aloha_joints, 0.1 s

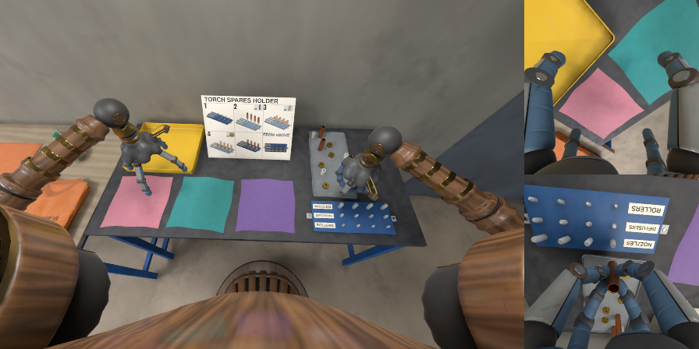R joints 80 62 -103 129 60 -98 1, 486 -328 134, 1 -1 -100, 65 76 0, 17, tips 0 -17 179, 21 0 178, 0 19 179, -17 0 178. L joints 84 67 -95 119 67 -97 125, 528 442 168, 0 0 -100, 0 -100 0, 195, tips 0 110 179, 110 0 179, 0 -110 179, -110 0 179. Torso joints 470. Base. Camera 103 3 848, 51 2 -86, 3 -100 0
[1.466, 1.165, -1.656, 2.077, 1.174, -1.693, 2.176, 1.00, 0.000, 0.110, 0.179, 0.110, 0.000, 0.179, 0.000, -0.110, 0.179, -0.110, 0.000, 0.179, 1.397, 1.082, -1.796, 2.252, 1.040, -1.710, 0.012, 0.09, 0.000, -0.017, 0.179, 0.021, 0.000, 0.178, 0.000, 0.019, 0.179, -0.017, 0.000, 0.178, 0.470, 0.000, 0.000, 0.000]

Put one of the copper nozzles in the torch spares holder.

[1.465, 1.166, -1.655, 2.077, 1.175, -1.694, 2.176, 1.00, 0.000, 0.110, 0.179, 0.110, 0.000, 0.179, 0.000, -0.110, 0.179, -0.110, 0.000, 0.179, 1.449, 1.069, -1.830, 2.306, 1.030, -1.724, 0.073, 0.01, 0.000, -0.002, 0.171, -0.001, 0.000, 0.166, 0.001, -0.003, 0.166, 0.003, 0.000, 0.166, 0.469, 0.000, 0.000, 0.000]
